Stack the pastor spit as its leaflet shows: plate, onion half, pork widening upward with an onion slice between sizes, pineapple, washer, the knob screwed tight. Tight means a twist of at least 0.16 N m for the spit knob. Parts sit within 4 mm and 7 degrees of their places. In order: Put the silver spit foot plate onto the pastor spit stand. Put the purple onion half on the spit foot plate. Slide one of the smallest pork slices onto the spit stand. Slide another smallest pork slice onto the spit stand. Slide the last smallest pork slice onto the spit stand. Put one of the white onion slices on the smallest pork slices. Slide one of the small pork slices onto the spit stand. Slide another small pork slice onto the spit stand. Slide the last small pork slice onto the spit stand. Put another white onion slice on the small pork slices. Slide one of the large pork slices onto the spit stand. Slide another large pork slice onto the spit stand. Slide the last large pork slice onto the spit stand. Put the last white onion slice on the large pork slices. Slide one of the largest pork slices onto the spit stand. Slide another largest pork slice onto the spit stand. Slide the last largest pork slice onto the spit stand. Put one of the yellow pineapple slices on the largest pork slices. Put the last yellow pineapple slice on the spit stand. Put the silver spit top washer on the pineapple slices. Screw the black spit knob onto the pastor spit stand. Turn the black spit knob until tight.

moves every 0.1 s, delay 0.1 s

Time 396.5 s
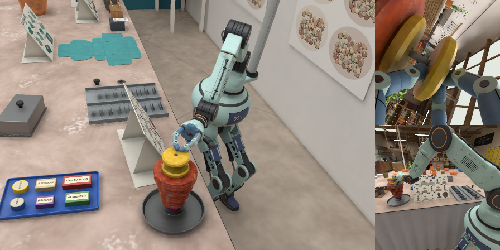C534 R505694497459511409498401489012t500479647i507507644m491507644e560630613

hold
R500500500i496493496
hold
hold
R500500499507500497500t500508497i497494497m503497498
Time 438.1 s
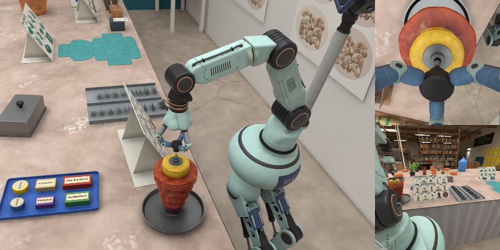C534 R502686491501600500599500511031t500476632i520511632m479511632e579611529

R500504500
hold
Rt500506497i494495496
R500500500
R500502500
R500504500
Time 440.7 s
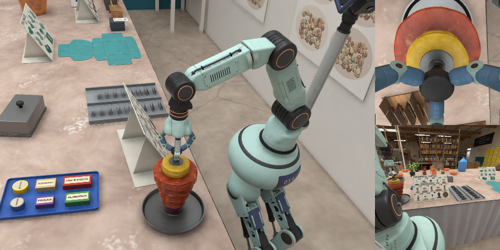C534 R502691491499600500576501436031t500476632i520510632m479510632e579611528

R501500500500555500500
R501500500500555500500m510493494
R501500500500555500500
R501500500500555500500
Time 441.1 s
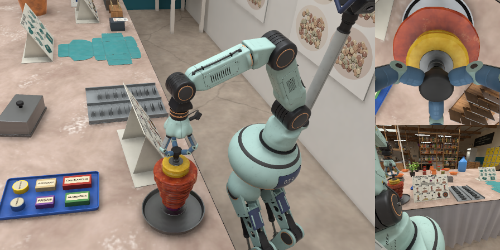C534 R502691490500600500514500401031t500476632i520510631m479510632e579611528

R501500500500556500500
R501500500500556500500
R501500499500555500500
R501500499500555500500
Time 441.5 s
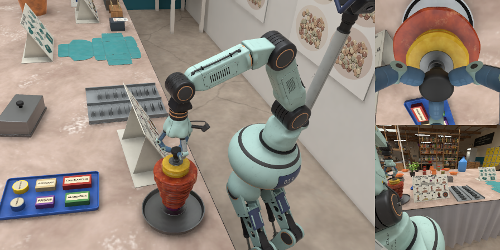C534 R502692490500600501427500431031t500476632i520510631m479510632e579612528

R501500499500555501500
R501500499500555501500
R501500499500556500500
R501500499500555500500
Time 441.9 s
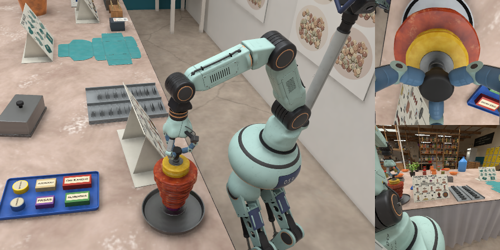C534 R502692491500600501400500498031t500476632i520511631m479510632e579612528

R501500499500555500500
R501500499500555501500
R500500499500556501500
R500500498500556500500
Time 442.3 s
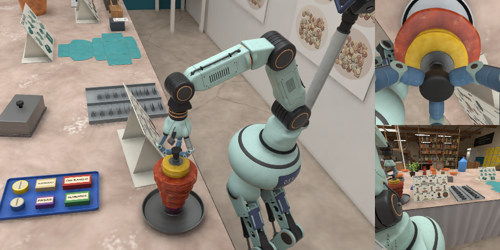C534 R502692491500600501439500580030t500476632i520511631m479511632e579612528

R500500499500556500500
R500500499500555501500
R500500499501555501500
R500500499501555500500
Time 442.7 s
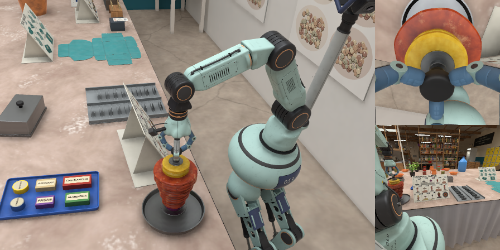C534 R502692491500600500520499598030t500476632i520510632m479511632e578612528

R500500499500556500500
R500500499500552501500
R500500499500532501500
R500500499500511500500
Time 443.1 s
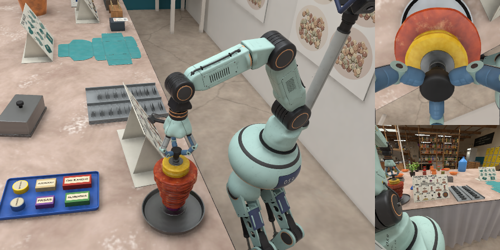C534 R502692491500600500576500565031t500476632i520510632m480511632e579612528

hold
hold
R499500500500498500500t500506497i493495496m508494495
R499500500500497500500t500502499i497498499m503498499
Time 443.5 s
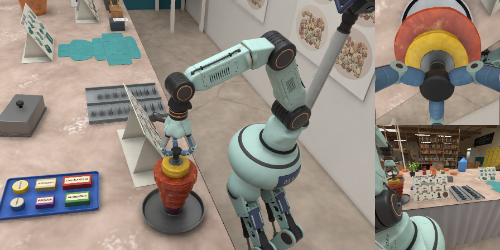C534 R502692491500600500579500562031t500476632i520510632m479511632e579612528

R500500499500492500500t500499500i501500500m499500500
R500500499500483500500t500497500i503501500m498502500
R499501499500467500500t500495501i504502500m496502500
R499501499500451500500t500494501i505503500m495504500
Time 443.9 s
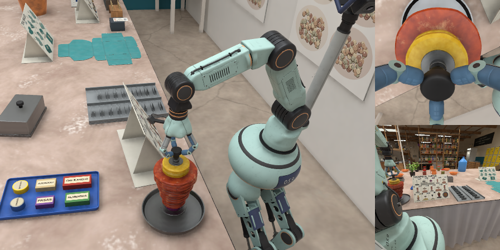C534 R502692491500600500557500582037t500473632i523512632m477512632e578612528

R500500499500445500500t500496500
R501500500500442500500m498502500
R501500500500442500500i500501500
R501500500500443499500
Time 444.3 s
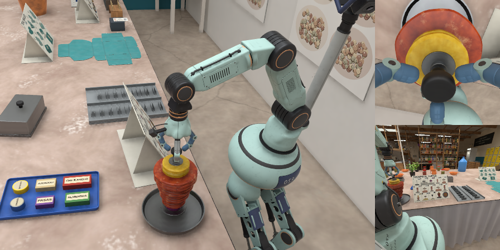C534 R502692490500600500486500599045t500469632i527515632m473515632e579612528

R500500500500442499500
R500500500500443500500
R500500500499442500500
R500500500499443499500
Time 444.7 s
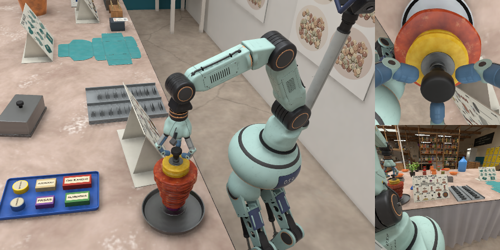C534 R502692490500600501415499552045t500469632i526515632m473515632e579612528

R500500500500443500500
R500500500500443500500
R500500500500443500500
R500500500500443500500
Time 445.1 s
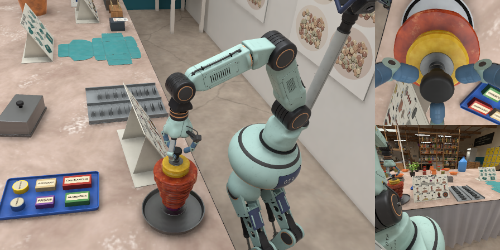C534 R502692490500600500405500469045t500469632i526515632m473515632e579612528

R500500500500442500500
R500500500500443500500
R500500500500442500500
R500500500500442500500
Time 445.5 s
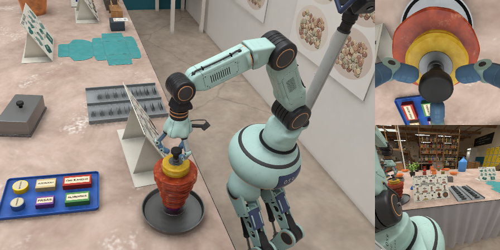C534 R502692490500600499475499403045t500469632i526515632m473515632e579612528

R500500500501443500500
R500500500501443500500
R500500500500442499500
R500500500500442499500
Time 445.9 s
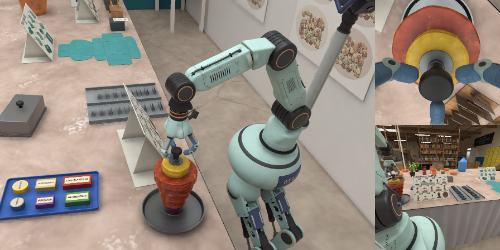C534 R502692490500600500548500412045t500469632i526515632m473515632e579612528

R500500500500443500500
R500500500500443500500
R500500500500442500500
R500500500499446500500
